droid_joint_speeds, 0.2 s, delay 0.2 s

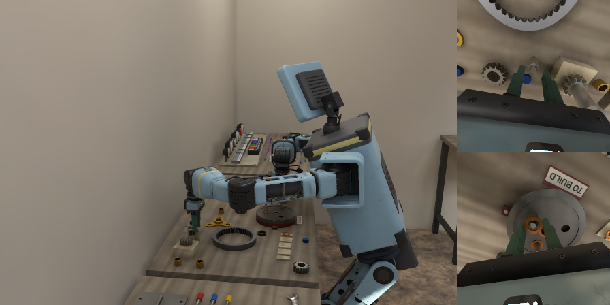R joints 102 41 -87 138 82 -94 53, 312 -140 84, 0 -1 -100, -70 72 0, 32. L joints 108 33 -91 75 -93 86 -131, 593 222 72, 0 0 -100, -11 99 0, 32. Torso joints 442. Base. Camera -34 1794 831, 29 -92 -26, -96 -29 -1

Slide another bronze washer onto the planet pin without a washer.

[-0.05, 0.00, -0.04, -0.01, -0.08, 0.02, -0.01, 1.00, -0.03, -0.01, -0.01, -0.01, -0.02, -0.03, 0.00, 0.71, 0.000, 0.000, 0.000, 0.00]
